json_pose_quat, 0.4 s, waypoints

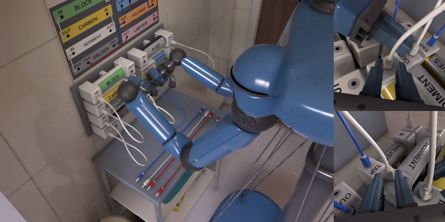R 645 19 992, 42 67 -61, 0 67 74, 22. L 641 59 1059, 51 -66 -55, 0 64 -77, 25. Base. Camera -61 728 1831, 45 -56 -70, -81 -59 -5
{"right": {"position": [0.645, 0.019, 0.992], "rotation": [0.197, 0.086, 0.893, 0.396], "gripper": 0.022}, "left": {"position": [0.641, 0.059, 1.059], "rotation": [0.237, -0.113, 0.874, -0.408], "gripper": 0.025}, "base": [0.000, 0.000, 0.000]}

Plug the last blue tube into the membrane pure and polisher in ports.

{"right": {"position": [0.597, -0.066, 1.005], "rotation": [0.246, 0.203, 0.901, 0.294]}, "left": {"position": [0.581, 0.114, 1.009], "rotation": [0.280, -0.207, 0.886, -0.305]}}
